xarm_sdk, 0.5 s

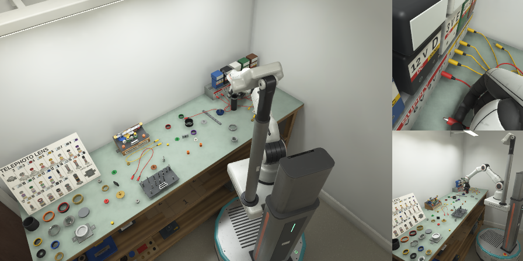R 822 -100 838, 20 30 -93, 33 -91 -23, 0, tips 25 54 154, 26 79 156, 9 64 89, -14 61 79, -31 59 72. Base. Camera -634 519 2110, 68 -15 -72, -28 -96 -7
arm.set_servo_cartesian([821.8, -100.0, 837.5, -166.3, -16.6, 16.1])
arm.set_gripper_position(0)
arm.move_thumb(24.8, 53.7, 154.1)
arm.move_index(26.0, 78.7, 156.5)
arm.move_middle(9.2, 64.1, 89.3)
arm.move_ring(-14.2, 61.2, 79.3)
arm.move_little(-31.2, 59.3, 72.0)
base.move(0.0, 0.0, 0.0)

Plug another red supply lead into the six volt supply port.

arm.set_servo_cartesian([829.3, -96.7, 838.3, -166.5, -13.8, 14.4])
arm.move_thumb(26.2, 63.9, 148.8)
arm.move_index(27.5, 69.4, 151.9)
arm.move_middle(9.2, 64.2, 89.4)
arm.move_ring(-14.4, 61.6, 79.0)
arm.move_little(-30.6, 59.2, 72.0)
base.move(0.0, 0.1, 0.0)
